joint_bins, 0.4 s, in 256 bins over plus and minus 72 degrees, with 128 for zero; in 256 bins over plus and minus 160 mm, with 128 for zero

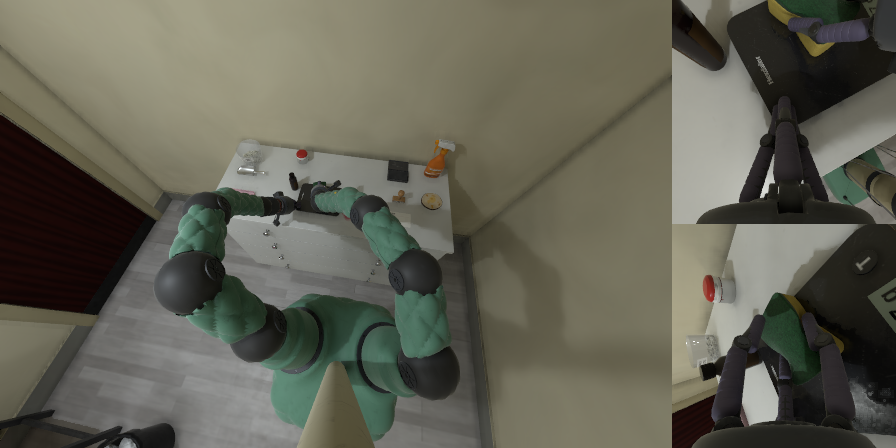R joints -27 70 32 51 -126 27 -26, 694 206 46, 74 20 -64, -9 -92 -38, 49. L joints 30 20 67 57 77 21 -108, 593 293 33, 59 -33 -74, -11 -94 33, 2. Torso joints 354. Camera 38 13 946, 46 8 -88, 17 -99 0

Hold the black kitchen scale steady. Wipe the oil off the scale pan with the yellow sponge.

128 115 142 135 116 133 142 120 128 128 128 128 128 128 128 0 128
